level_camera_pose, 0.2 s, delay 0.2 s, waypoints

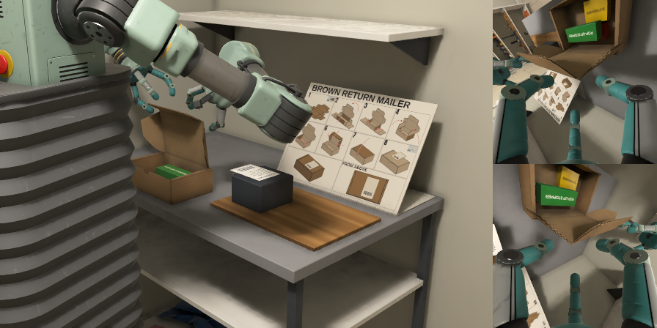R -98 361 1532, -35 68 64, -27 -73 63, 74, tips 0 -45 146, 39 23 147, -39 23 147. L -251 361 1691, 63 68 -37, -62 73 29, 74, tips 0 45 147, 38 -22 146, -39 -22 146. Base. Camera 592, 0 31 95, 100 -1 0
R476590633465568564473427563074t500500500i500500500m500500500 L437590673563568463438573529074t500500500i500500500m500500500 B500500500

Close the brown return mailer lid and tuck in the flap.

R471596633466570563490431572074t500501501i499500500 L437596668562570464429569512074 B499500500
